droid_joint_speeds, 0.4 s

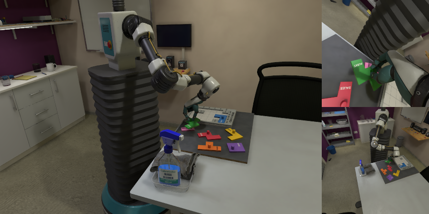R joints -21 51 109 82 -96 -111, 190 -359 88, -1 1 -100, -58 81 1, 7, tips 15 36 124, 24 58 126, 6 57 125, -10 43 56, -22 41 51. Torso joints 444. Base. Camera -603 -1260 664, 51 77 -38, 82 -57 -5

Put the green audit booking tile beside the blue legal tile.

[0.34, -0.17, -0.26, 0.03, 0.11, 0.50, 1.00, 0.000, 0.000, 0.000, 0.000, 0.000, 0.000, 0.000, 0.000, 0.000, 0.000, 0.000, 0.000, 0.000, 0.000, 0.000, 0.000, 0.000, 0.000, 0.000]
